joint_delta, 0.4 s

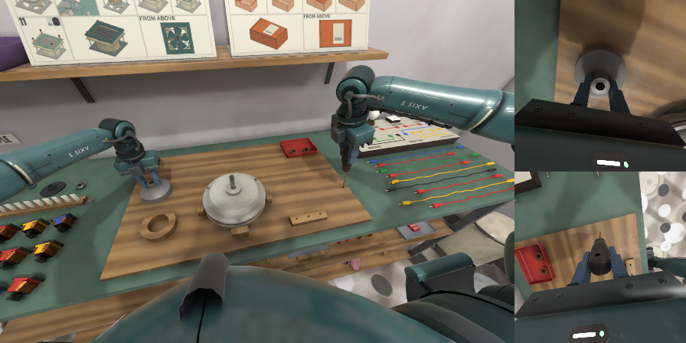R joints 99 63 -96 106 -98 103 -49, 439 -368 195, -1 -30 -95, -100 0 1, 31. L joints 82 34 -93 63 -93 80 -145, 585 258 66, 1 0 -100, 9 -100 0, 31. Torso joints 387. Base. Camera 109 -18 518, 70 -16 -70, -22 -98 0

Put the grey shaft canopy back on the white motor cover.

R481502493498485479500490 L500499500499500500500496
